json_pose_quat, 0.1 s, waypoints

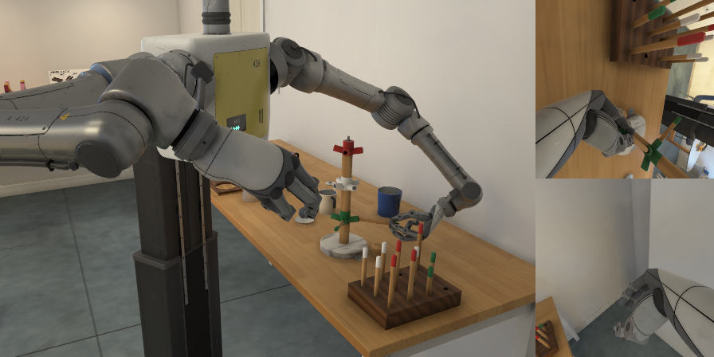R 465 -400 488, 5 64 -77, 100 -9 -1, 30, tips 15 28 134, 25 73 136, 7 74 135, -11 43 72. L 375 431 110, -97 -23 -1, -11 41 90, 0, tips 17 -42 133, 25 -54 135, 6 -63 135, -11 -43 62. Base. Camera 756 -937 731, -49 81 -33, 86 52 -1
{"right": {"position": [0.465, -0.400, 0.488], "rotation": [0.233, -0.693, -0.634, -0.251], "gripper": 0.030, "thumb": [0.015, 0.028, 0.134], "index": [0.025, 0.073, 0.136], "middle": [0.007, 0.074, 0.135], "ring": [-0.011, 0.043, 0.072]}, "left": {"position": [0.375, 0.431, 0.110], "rotation": [0.635, 0.447, -0.551, -0.304], "gripper": 0.000, "thumb": [0.017, -0.042, 0.133], "index": [0.025, -0.054, 0.135], "middle": [0.006, -0.063, 0.135], "ring": [-0.011, -0.043, 0.062]}, "base": [0.000, 0.000, 0.000]}

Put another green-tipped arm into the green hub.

{"right": {"rotation": [0.235, -0.692, -0.633, -0.255], "thumb": [0.014, 0.027, 0.134], "index": [0.026, 0.074, 0.135]}, "left": {"position": [0.369, 0.429, 0.109], "rotation": [0.629, 0.452, -0.557, -0.300], "thumb": [0.019, -0.050, 0.131], "index": [0.024, -0.052, 0.133], "middle": [0.006, -0.057, 0.132]}}
